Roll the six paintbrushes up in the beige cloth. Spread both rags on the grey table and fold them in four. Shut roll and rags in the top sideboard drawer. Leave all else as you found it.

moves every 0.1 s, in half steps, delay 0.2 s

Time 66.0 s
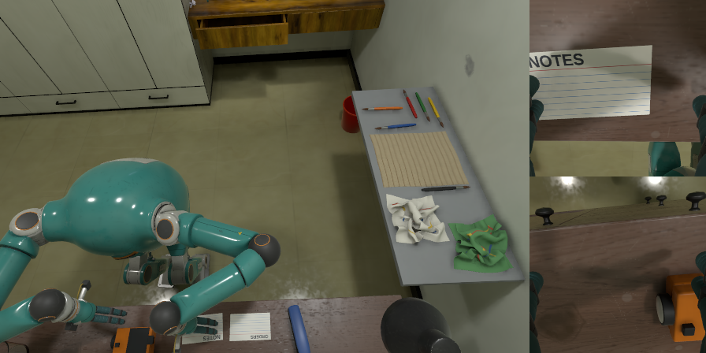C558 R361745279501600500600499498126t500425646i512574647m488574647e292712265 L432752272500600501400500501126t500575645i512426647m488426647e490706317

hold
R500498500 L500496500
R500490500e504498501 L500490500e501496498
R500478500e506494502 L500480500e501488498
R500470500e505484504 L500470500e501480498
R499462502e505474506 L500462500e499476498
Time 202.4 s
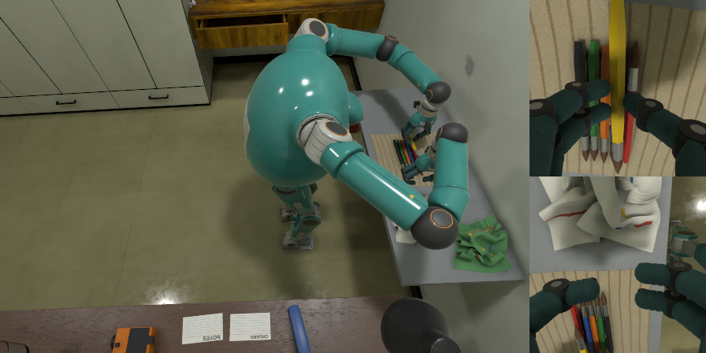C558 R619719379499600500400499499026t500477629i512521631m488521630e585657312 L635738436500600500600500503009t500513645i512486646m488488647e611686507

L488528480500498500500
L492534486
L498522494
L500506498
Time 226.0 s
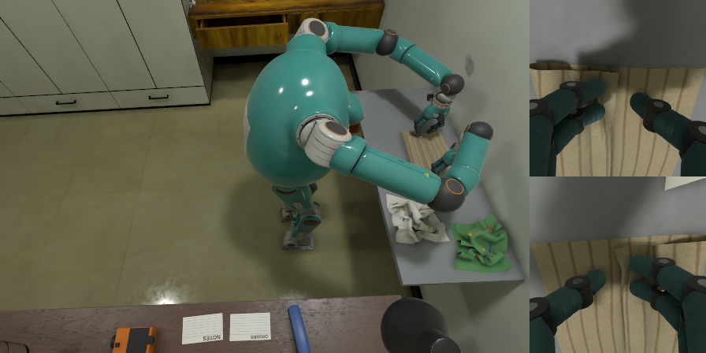C558 R656742398500600500400500498019t500481645i512518647m488518646e608675342 L654743452500600500600500502021t500519646i512482647m488482646e610683513

R504490500 L504492500
R504492500 L504492500
R504494500 L502492500
hold
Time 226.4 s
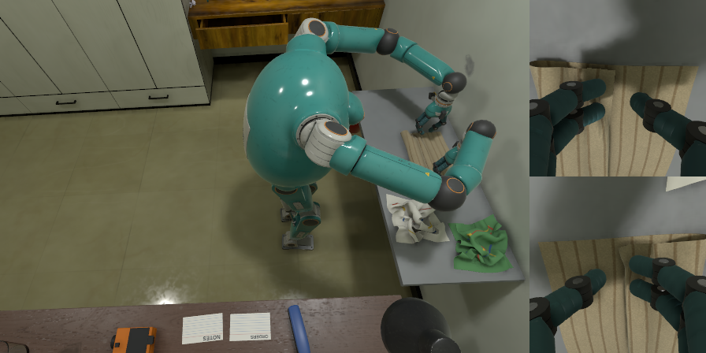C558 R657740398500600500400500498019t500481645i512518647m488518646e608674342 L655741452500600500600500502021t500519646i512482647m488482646e611681513

hold
hold
R492488496 L492490500t500508500i500491500m500492501
R486476492 L484480500t500517500i500483500m500483501
R482470488 L480474498t500524500i500476500m500476500
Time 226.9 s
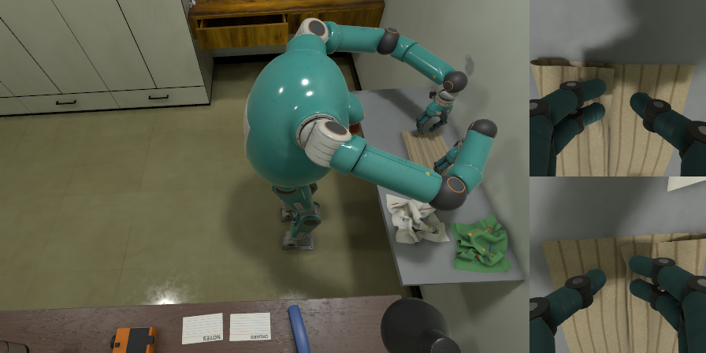C558 R657739398500600500400500498019t500481645i512518647m488518646e609674342 L655741452500600500600500502021t500519646i512482647m488482646e611681513

R478470484 L476474498t500523500i500476500m500476500
R476472484 L474474496
R476476482 L474476494
R472482478 L474482490
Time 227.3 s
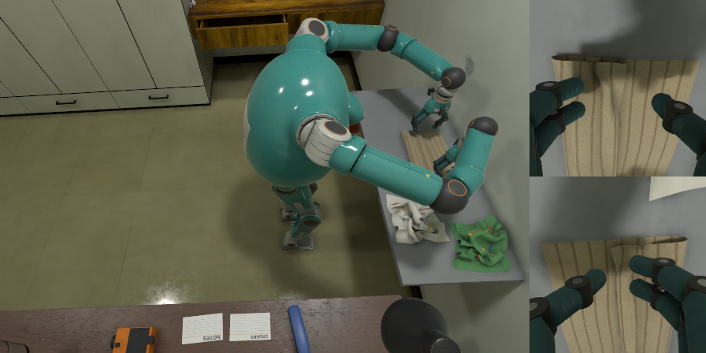C558 R654733396500600500400500498019t500481645i512518647m488518646e607671338 L651736452500600500600500502065t500542646i512460647m488460647e610679515

R470486474 L476488488502502502500
R470492474 L476494486
R470496474 L478496486500500500500
R472498476 L478496486
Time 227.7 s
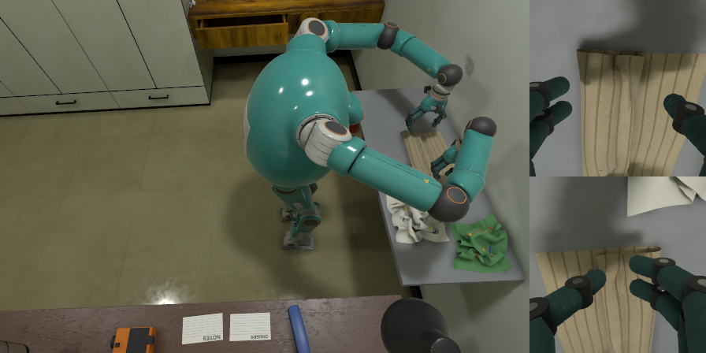C558 R648729391500600500400500498019t500481645i512518647m488518646e603668331 L646731450500600500600500501081t500549646i512451647m488451647e611678516

R476496480 L482496488
R486498488 L490498492
hold
hold
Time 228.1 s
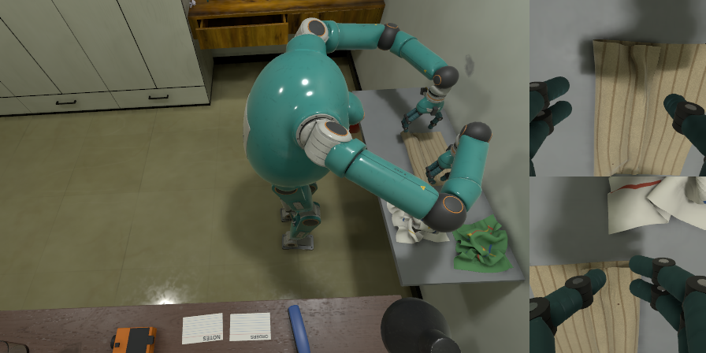C558 R642728386500600500400500498019t500481645i512518647m488518646e598667325 L641731447500600500600500501081t500549646i512451647m488451647e611678515

hold
R502500498502500500500t500491500i500509500m500509500 L496502494t500491500i500508500m500508500
R506500496506502500500t500483500i500517500m500517500 L492502486t500487500i500511500m500511500
R506502496508502500500t500476500i500524500m500524500e492496490 L490502482i500511500m500511500
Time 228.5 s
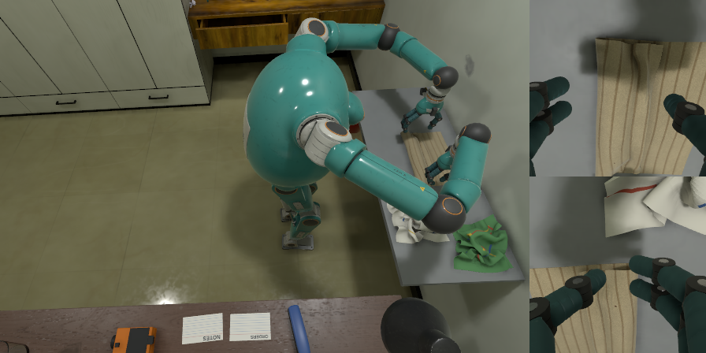C558 R641728385500600500400500498019t500481645i512518647m488518646e598667324 L641731446500600500600500501081t500549646i512451647m488451647e611678515

R506502496510500500500t500474500i500527500m500527500 L490502482t500491500i500512500m500512500
R506502496510500500500t500473500i500528500m500528500 L488504480t500489500i500512500m500512500
R506502496510500500500t500476500i500527500m500527500 L488504480t500488500i500512500m500512500
R506502496508500500500i500518499 L488504480t500487500i500513500m500513500
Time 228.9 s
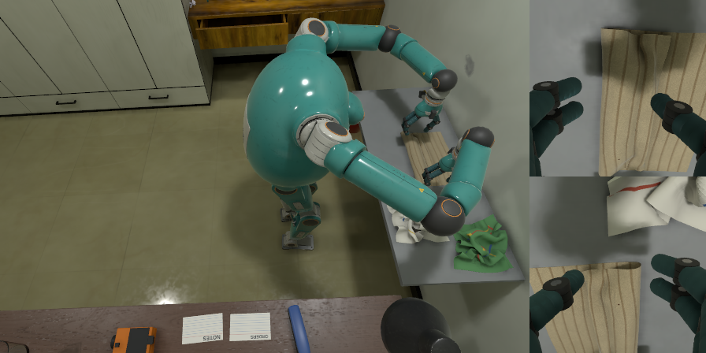C558 R642728385500600506400500499066t500458646i512541647m488541647e597666322 L639731443500600500600500501056t500537646i512463647m488463647e611678513

R508502496510500500500t500489499m500509499 L488504478t500487500i500513500m500513500
R508502496510500500500 L488504478t500487500i500513500m500513500
R508502494510500500500 L490504480t500496499i500503499m500503499
R506502496512500500500t500499500 L490504480t500490496i500508497m500508497
